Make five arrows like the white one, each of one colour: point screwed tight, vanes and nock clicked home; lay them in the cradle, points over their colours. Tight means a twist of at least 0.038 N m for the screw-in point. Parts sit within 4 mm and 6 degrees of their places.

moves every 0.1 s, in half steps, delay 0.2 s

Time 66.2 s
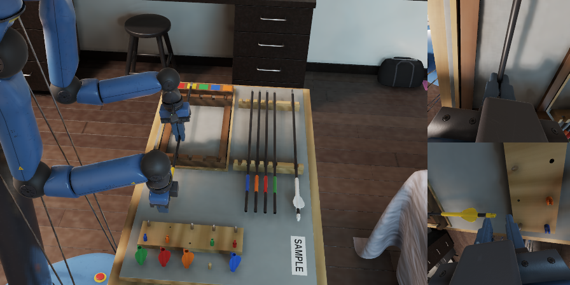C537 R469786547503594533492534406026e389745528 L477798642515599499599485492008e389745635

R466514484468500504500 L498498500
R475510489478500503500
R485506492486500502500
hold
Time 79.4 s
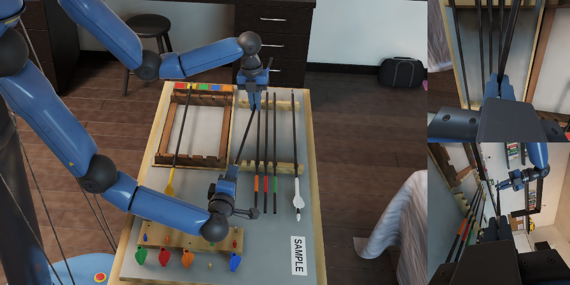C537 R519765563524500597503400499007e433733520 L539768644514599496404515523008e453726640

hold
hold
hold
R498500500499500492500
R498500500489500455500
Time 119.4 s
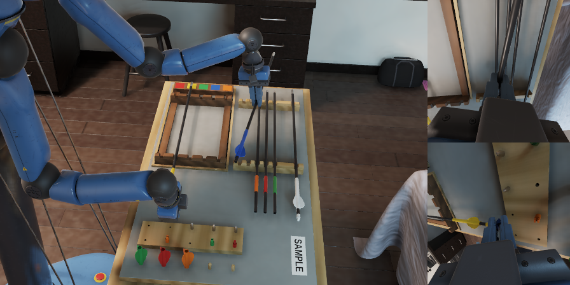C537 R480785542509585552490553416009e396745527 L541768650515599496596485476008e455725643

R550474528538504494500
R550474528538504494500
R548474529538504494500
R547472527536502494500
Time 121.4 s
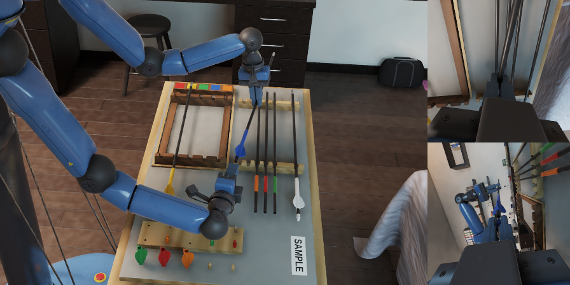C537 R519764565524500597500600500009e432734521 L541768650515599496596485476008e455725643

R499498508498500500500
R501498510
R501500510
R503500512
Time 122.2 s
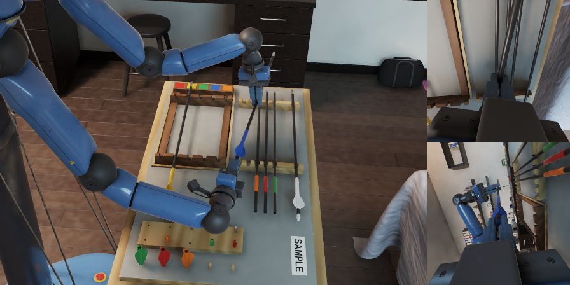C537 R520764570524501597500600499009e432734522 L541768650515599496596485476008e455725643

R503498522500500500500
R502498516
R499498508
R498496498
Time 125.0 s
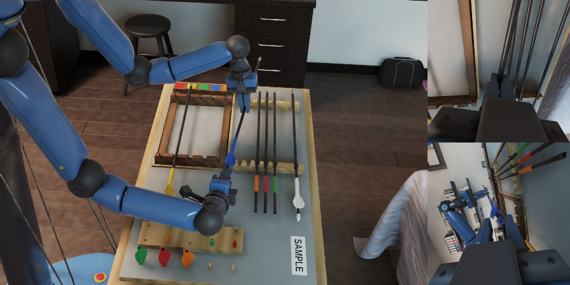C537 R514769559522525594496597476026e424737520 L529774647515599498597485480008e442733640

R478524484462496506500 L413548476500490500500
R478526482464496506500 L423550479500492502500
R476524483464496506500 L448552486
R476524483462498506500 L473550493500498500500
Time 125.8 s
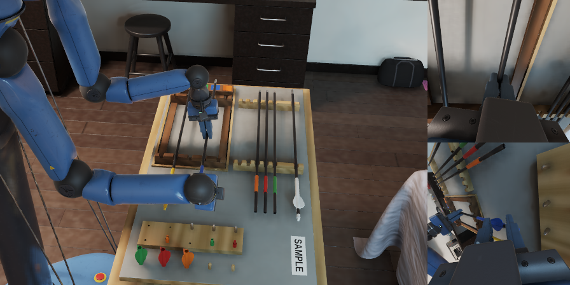C537 R503780551514574566490567427026e416741524 L500795640515599500598485491008e412744637

R476520481462496506500
R476518481462496506500
R475520479462496506500
R475520479462496506500 L500500500500500500511
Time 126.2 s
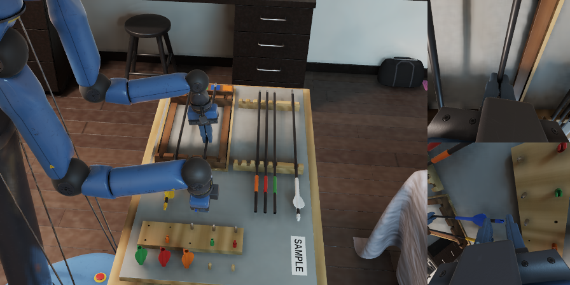C537 R498785547508590542490543410026e414742527 L500798640515599500598485491008e412744637

R477518478464498504500
R478514480466498504500
R482510484472498505500
R489508489480498504500
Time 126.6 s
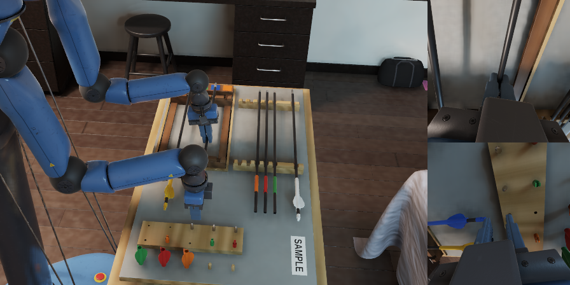C537 R493789542503599515490516402026e412742530 L500798640515599500598485491008e412744637

R493504495
hold
R500500500500500500500
hold
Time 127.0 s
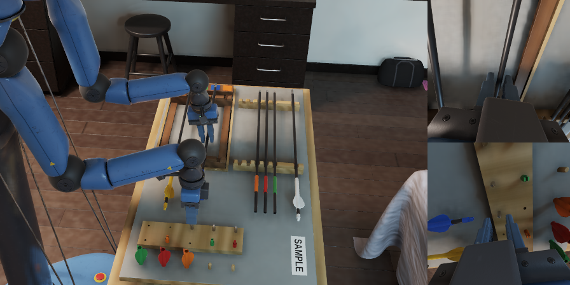C537 R490791540500600500491500400026e411742531 L500798640515599500598485491019e412744637

hold
L498488500
L496476500
L502464500
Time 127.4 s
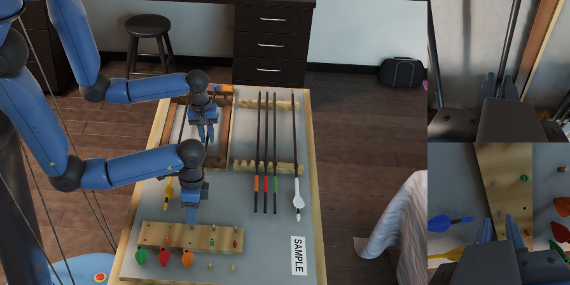C537 R490791540500600500491500400026e411742531 L500798640515599500598485491019e412744637

L514458498500500502500
L544468495
L574486493500500502500
L596498493498500504500
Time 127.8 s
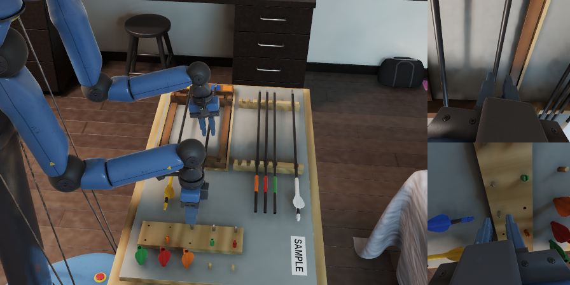C537 R490791540500600500491500400026e411742531 L503790640515599500599485491019e414744637

L606506494498500504500
L608506493500500504500
L602506492500500502500
L586504492498500500500
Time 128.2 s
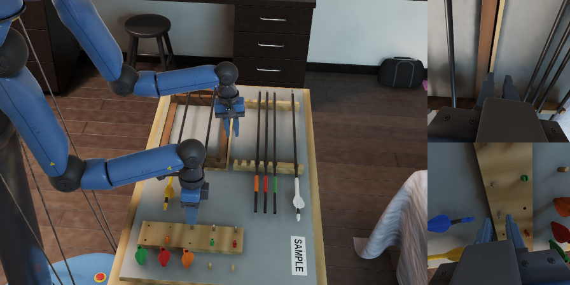C537 R490791540500600500491500400026e411742531 L521790638512599499599488492019e434738637

L564502495498500500500
L536500498500500500500
L514500498
L502500500
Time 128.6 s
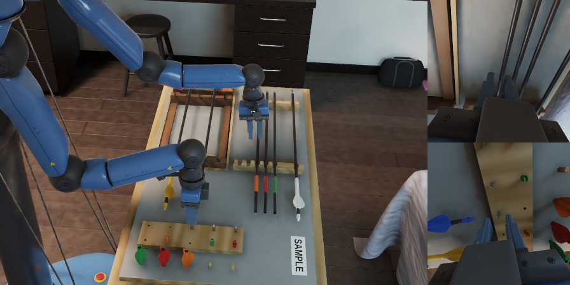C537 R490791540500600500491500400026e411742531 L540791636510600499599490492019e455725636

hold
hold
hold
R500508500 L500506500
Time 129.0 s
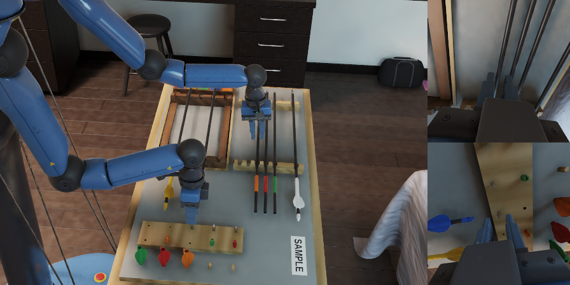C537 R490791540500600500491500400026e411742531 L542791636510599499599490492019e456724636

R500516500 L502516500
R500524498 L502526500
R500530498 L504532500
R500530500 L504530500
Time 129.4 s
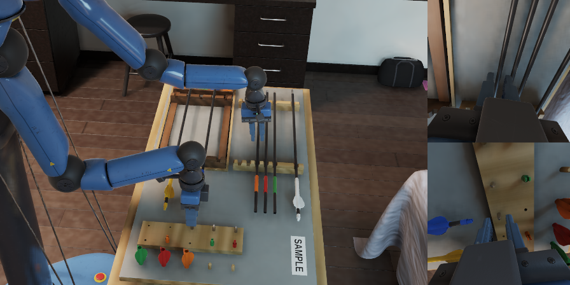C537 R490793540500600500491500400026e411742531 L542794636510599499599490492019e457723636

R500526500 L502524500
R500516500 L500514500
hold
hold
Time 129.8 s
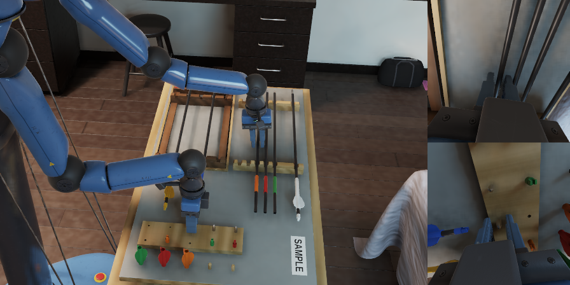C537 R490799540500600500491500400026e411742531 L543800636510599499599490492019e459721636

R500500500500500500474 L500500500500500500481
hold
hold
hold
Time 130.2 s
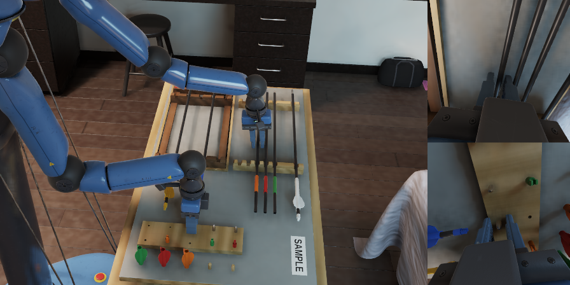C537 R490800540500600500491500400026e411742531 L543800636510599499599490492019e460721636

hold
hold
hold
hold
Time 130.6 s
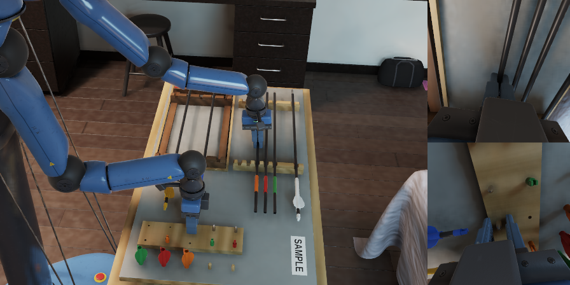C537 R490800540500600500491500400026e411742531 L543800636510599499599490492008e460721636

hold
hold
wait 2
R498492500 L500492500
R500486500 L500482502
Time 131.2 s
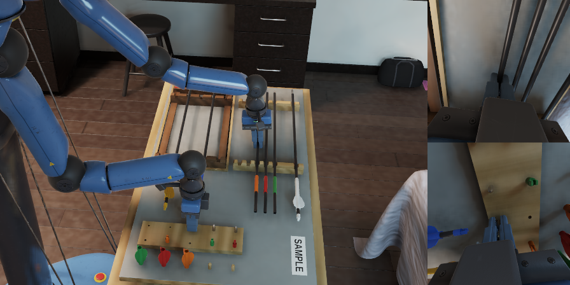C537 R490800540500600500491500400008e411742531 L543800636510599499599490492008e460721636

R500476502502500500500 L499468510
R504468504506500497500 L498454518500502500500
R511470507516502496500 L497440525500510498500
R516474512528502497500 L493428527502518498500
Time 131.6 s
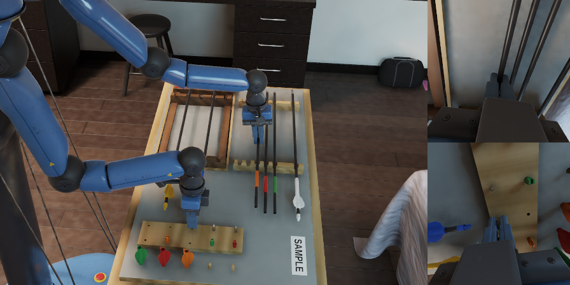C537 R490796540500600502491502400008e411742531 L543795638510599499599490491008e459722637

R520478516534502496500 L490416521502526496500
R522480516536502494500 L487412514502534496500
R522478516538504494500 L487424510502536496500
R522478516538504494500 L489444507504536498500
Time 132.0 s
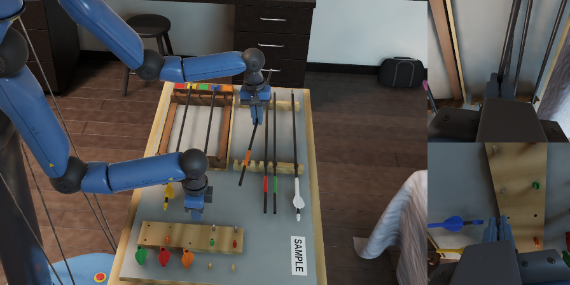C537 R494791543504597522490523403008e412742529 L541778643513599498596487475008e454725639

R522478516538502494500 L495470505504538500500
R522476516538502494500 L500488502506542499500
R522476516538504496500 L502496500508552497500
R524476515538504496500 L500500498510564497500
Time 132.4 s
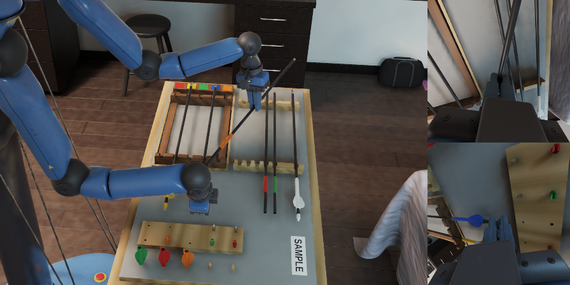C537 R499786546509587549490550414008e414742526 L540768644514599496584486448008e453726640

R522476514538504494500 L498500500512574499500
R522474514538504494500 L500500500512580499500
R522474514538502494500 L500498500512582497500
R522474514538502494500 L500498500512582497500
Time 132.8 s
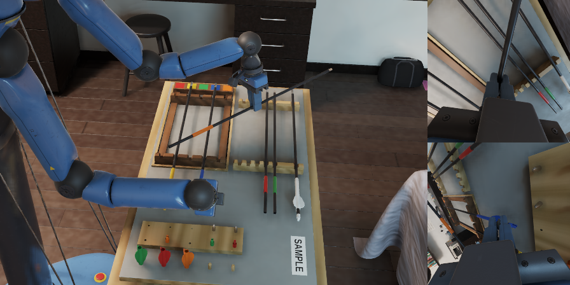C537 R504780549514569571491573432008e417741523 L540768644514599497547490413008e453726640

R521474512536504494500 L500500500512582497500
R521474512536504494500 L500500500512582499500
R521472512538504494500 L498500500512582499500
R521472510538502496500 L500498500512582497500
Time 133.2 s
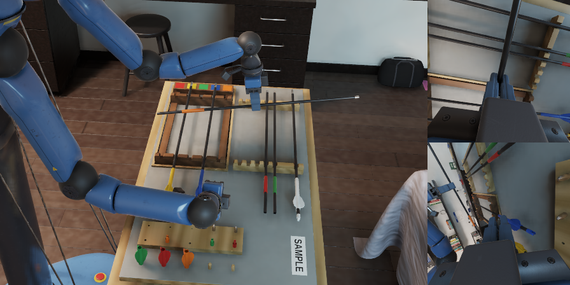C537 R509775552519545587494589455008e420739521 L540768644515599496486498401008e453726640

R523472509538502494500 L500500500512582497500
R521474508536504494500 L500500500514582496500
R519476508532504496500 L500498500514582496500
R515478506526502497500 L498498500512580497500
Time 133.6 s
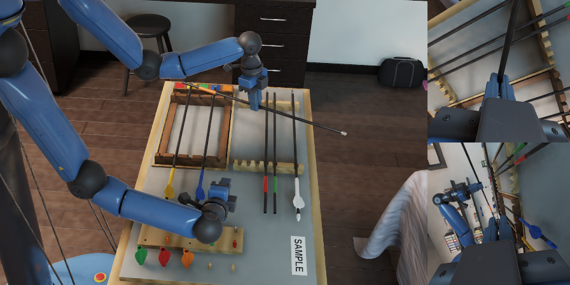C537 R514769554522517596498598483008e426736518 L540768644514599496430507429008e453726640

R509486505516502496500 L498500500512580497500
R503494506508500497500 L498500500512576499500
R501498506 L500498500510566499500
R500500504 L500498500508554497500
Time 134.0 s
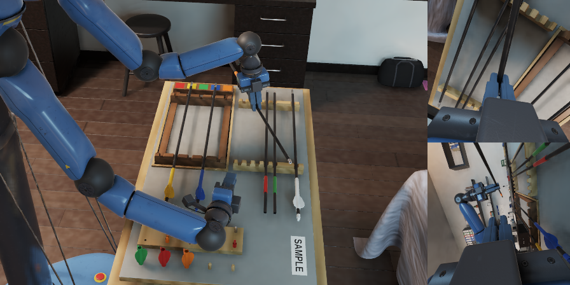C537 R517765556524501597500600499008e431734517 L540768644515599497402514483008e453726640

R500500504 L500500500506540497500
R500500504 L500500500504524500500
R500498504 L500498500502512500500
R500498504
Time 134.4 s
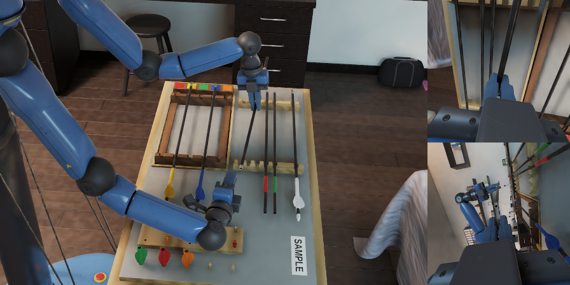C537 R517765557524500597500600500008e432733517 L540768644515599497403515521008e453726640

R500500504
R500500504 L498500500
R500498504
R500498504
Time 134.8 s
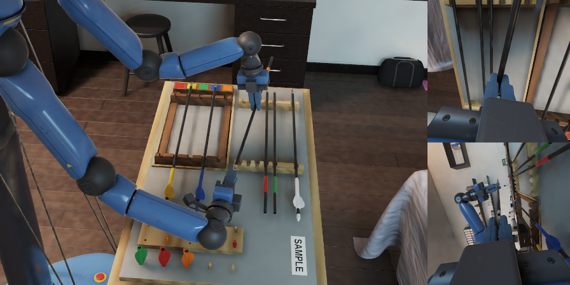C537 R518765557524500597500600500008e432733518 L540768644515599497404515524008e453726640

hold
hold
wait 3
R500500504500500496500
R501500506499500488500
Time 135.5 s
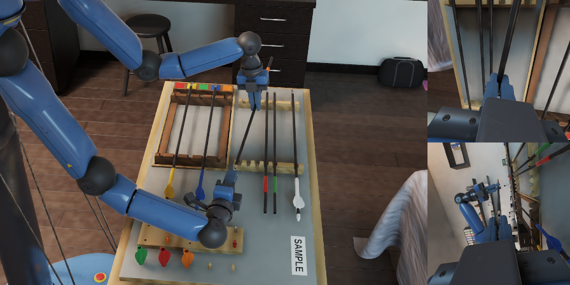C537 R518765558524500597500600500008e432733518 L540768644515599497404515524008e453726640

R503500508496500482500
R503500508496500480500
R503500506496500482500
R501500506496500484500
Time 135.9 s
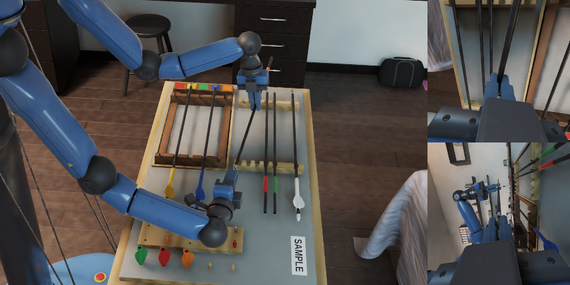C537 R518765559524500597510599498008e433733518 L540768644515599497404515524008e453726640

R501500508495500478500
R501500508493500471500
R501500508492500467500
R501500508492500465500
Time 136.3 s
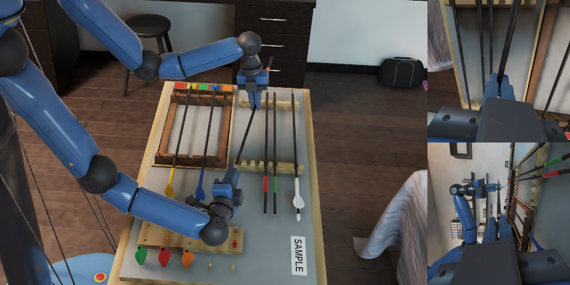C537 R519765561524499597526596494008e433733519 L540768644515599497404515524008e453726640

R501498508492500469500
R501498510493500475500
R501500508496500484500
R501500506499500492500
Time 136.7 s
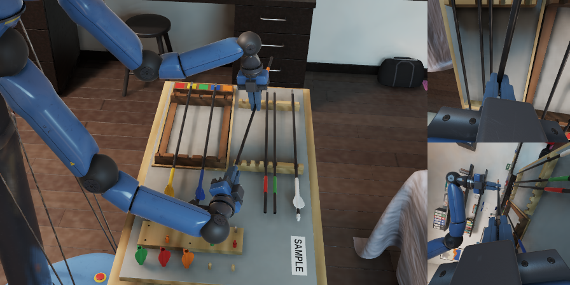C537 R519765563524500597549587488008e434733519 L540768644515599497404515524008e453726640

hold
R500498504503500508500
R500498504511500545500
R500498504520500586500
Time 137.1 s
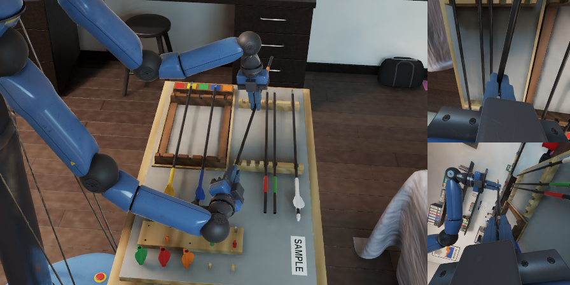C537 R520765563524500597553584487008e434732520 L540768644515599497404515524008e453726640

R498500502524500604500
R498500500525500608500
R498500500525500608500
R498498498525500608500
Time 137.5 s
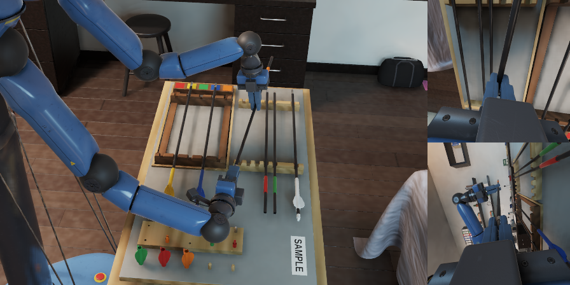C537 R520765563524500597503600499008e434733520 L540768644515599497404515524008e453726640

R498498498524500606500
R498500496524500606500
R500500498526500606500
R500500498526500606500
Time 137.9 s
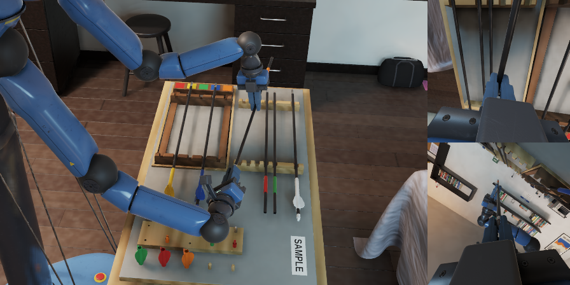C537 R519765563524500597423561519008e433733520 L540768644515599496404515524008e453726640

R500498498524500606500
R500498498524500606500
R498500498524500606500
R498500498524500606500
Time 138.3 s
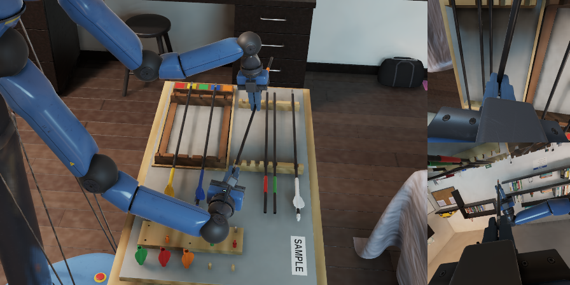C537 R519765563524500597404483524008e433733520 L540768644515599496404515524008e453726640

R500500498524500606500
R500498498524500606500
R500498498524500606500
R500500498524500600500
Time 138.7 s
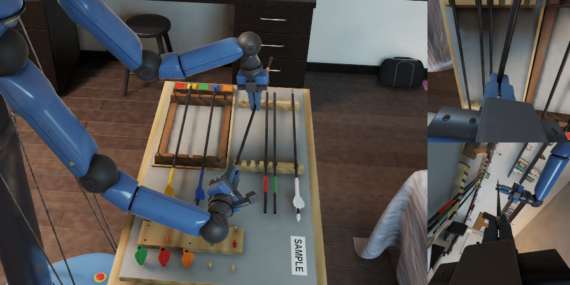C537 R519765563524500597448415513008e433733520 L540768644515599497404515523008e453726640

R500500498515500561500
R500500498505500522500
hold
hold
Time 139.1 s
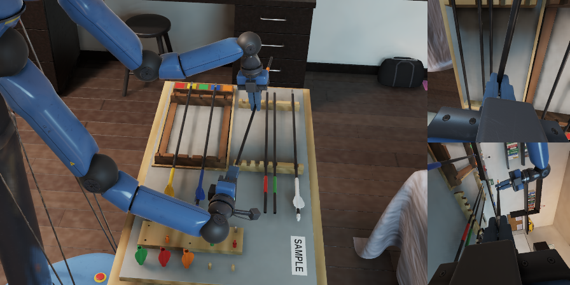C537 R519765563524500597503400499008e433733520 L540768644515599497404515523008e453726640

R498498498500500498511
hold
hold
R500500498
hold
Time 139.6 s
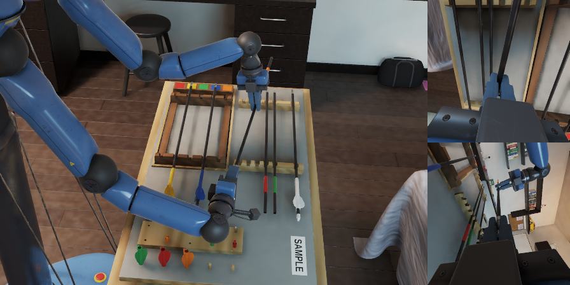C537 R519765563524500597503400499008e433733520 L540768644515599497404515524008e453726640

hold
R498500500499500492500
R498500500491500455500
R500500500480500416500
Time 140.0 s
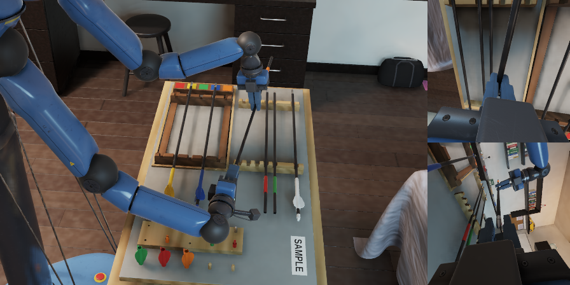C537 R519765563524500597503400499019e433733520 L540768644515599497404515524008e453726640

R500498500476500398500
R500498500476500394500
R500500502476502394500
R500500502476502396500
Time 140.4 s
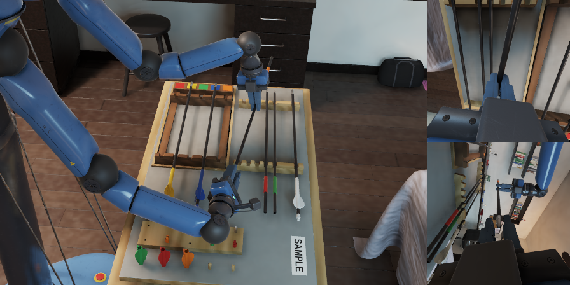C537 R519765563524500597452413511019e434733520 L540768644515599497404515524008e453726640

R498500500476500394500
R498498500476500394500
R500498500476500396500
R500500500476500396500
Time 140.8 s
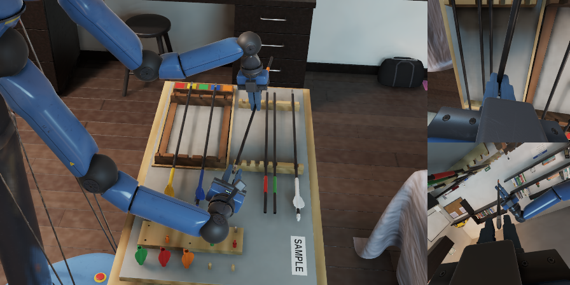C537 R519765563524500597408467523019e433733520 L540768644515599497404515524008e453726640

R500500500476500394500
R498500500476500394500
R500498500476500394500
R500498500476500394500
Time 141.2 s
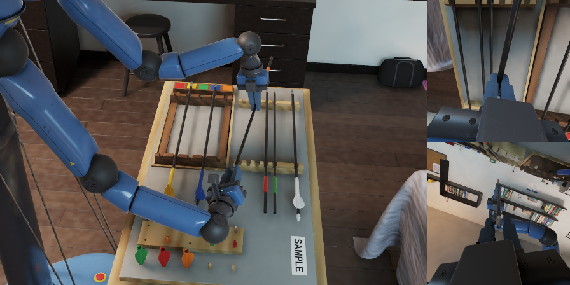C537 R519765563524500597420556520019e434733520 L540768644515599497404515524008e453726640

R500500500476500394500
R498500502476502394500
R498498502476502396500
R498500500476500396500
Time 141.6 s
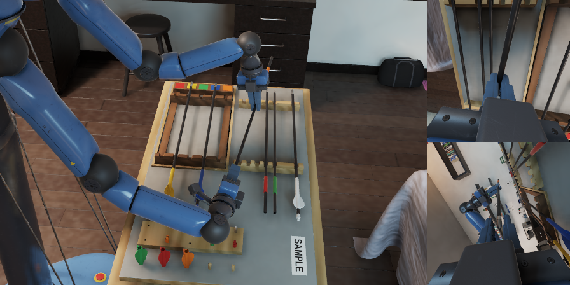C537 R519765563524500597477597506019e434732520 L540768644515599497404515524008e453726640

R500500500476500394500
R502498500476500394500
R500498500474500396500
R500500500474502394500
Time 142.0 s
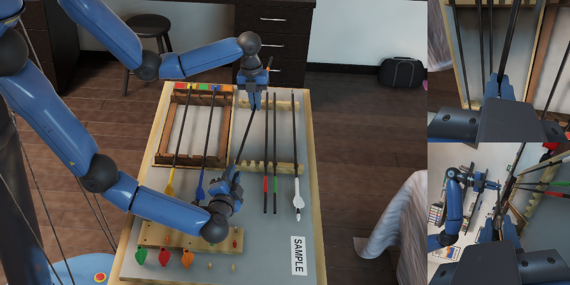C537 R519765563524499597562577485019e434733520 L540768644515599497404515524008e453726640

R498500500476502394500
R498500500476500394500
R500500500476500394500
R500498500476500394481
